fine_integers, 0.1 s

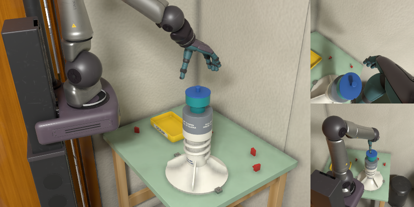R 437 -18 1081, 0 0 -100, 96 28 0, 96, tips 15 -17 121, 21 110 122, 4 110 123, -13 111 120, -28 108 100. Base. Camera -4 -1044 1577, 24 84 -48, 96 -29 -4
43672,-1802,108119,-18811,-25161,10,9600,1463,-1684,12122,2088,10956,12176,393,11014,12325,-1252,11124,11958,-2818,10795,9956,0,0,0

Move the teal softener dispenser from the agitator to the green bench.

43644,-1776,107383,-18810,-25165,14,9600,1471,-1674,12126,2083,10954,12214,396,11018,12330,-1262,11131,11896,-2824,10791,9927,-24,16,0
